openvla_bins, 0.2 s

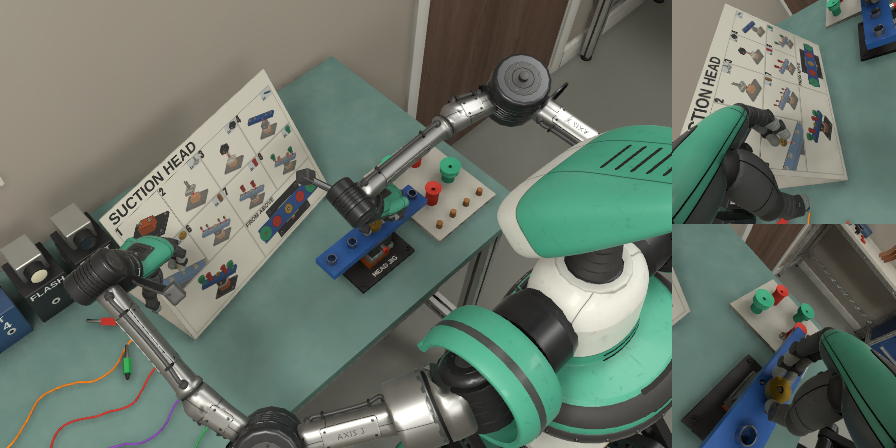R 70 -4 1361, 1 56 83, 55 -70 46, 23, tips 16 26 124, 23 64 125, 6 64 126, -10 43 56, -22 42 51. L -274 98 1198, 0 55 83, -29 80 -53, 65, tips 15 -7 125, 24 -87 126, 7 -87 125, -10 -41 66, -21 -39 59. Base. Camera 2099, -1 -56 -83

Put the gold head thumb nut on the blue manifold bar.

128 129 128 128 124 121 63 128 121 129 129 133 129 128 133 129 128 128 128 128 128 128 128 128 128 128 128 128 173 128 128 128 128 128 128 128 128 128 128 128 128 128 128 128 128 128 128
